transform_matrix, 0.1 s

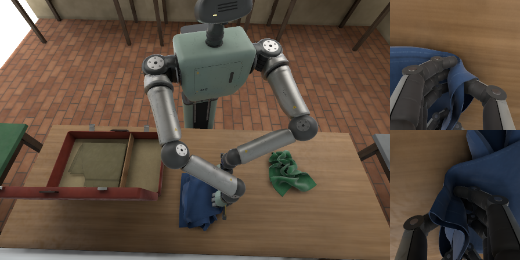R 529 -45 19, -6 -6 -100, -26 -96 7, 3, tips 0 -5 139, 23 7 142, 0 16 145, -23 8 143. L 408 -9 19, 3 -8 -100, 25 96 -7, 2, tips 0 6 139, 23 -6 142, 0 -14 145, -23 -7 142. Base. Camera 701 -230 1100, -50 12 -86, 23 97 1
right matrix: 0.965 -0.255 -0.065 0.529 -0.259 -0.964 -0.060 -0.045 -0.047 0.074 -0.996 0.019; gripper: 0.003; thumb: 0.000 -0.005 0.139; index: 0.023 0.007 0.142; middle: 0.000 0.016 0.145; ring: -0.023 0.008 0.143
left matrix: -0.967 0.255 0.026 0.408 0.252 0.964 -0.081 -0.009 -0.046 -0.071 -0.996 0.019; gripper: 0.002; thumb: 0.000 0.006 0.139; index: 0.023 -0.006 0.142; middle: 0.000 -0.014 0.145; ring: -0.023 -0.007 0.142
base: 0.000 0.000 0.000

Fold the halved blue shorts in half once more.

right matrix: 0.965 -0.255 -0.066 0.529 -0.259 -0.964 -0.060 -0.048 -0.049 0.075 -0.996 0.016; gripper: 0.000; thumb: 0.000 0.013 0.129; index: 0.023 -0.001 0.140; middle: 0.000 -0.002 0.140; ring: -0.023 -0.001 0.140
left matrix: -0.967 0.254 0.025 0.408 0.251 0.965 -0.080 -0.011 -0.045 -0.071 -0.996 0.018; gripper: 0.000; thumb: 0.000 -0.012 0.129; index: 0.023 0.001 0.140; middle: 0.000 0.002 0.140; ring: -0.023 0.002 0.139
